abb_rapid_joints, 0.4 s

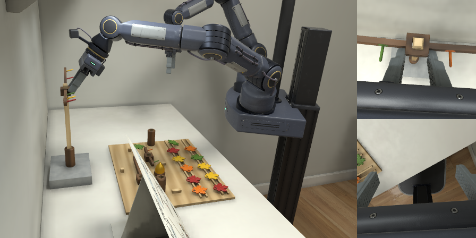R joints -30 37 4 89 -21 67 44, 446 3 286, 0 0 -100, 0 -100 0, 110. L joints 44 53 59 50 102 -61 26, 684 520 307, 52 25 -82, 43 -90 0, 31. Torso joints 573. Base. Camera 252 1440 591, 9 -93 -36, -99 -12 6
T_ROB_R: MoveAbsJ [-30.0,37.2,4.2,88.8,-20.9,67.0,44.1], vmax, fine, tool0;
T_ROB_R: g_MoveTo 110.0;
T_ROB_L: MoveAbsJ [43.6,52.6,59.3,50.5,102.0,-61.1,26.0], vmax, fine, tool0;
T_ROB_L: g_MoveTo 31.0;
Set_torso [573.4];
Set_base [0.0,0.0,0.0];

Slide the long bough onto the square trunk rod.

T_ROB_L: MoveAbsJ [46.6,57.4,55.5,56.4,97.6,-52.3,31.9], vmax, fine, tool0;
T_ROB_L: g_MoveTo 21.9;
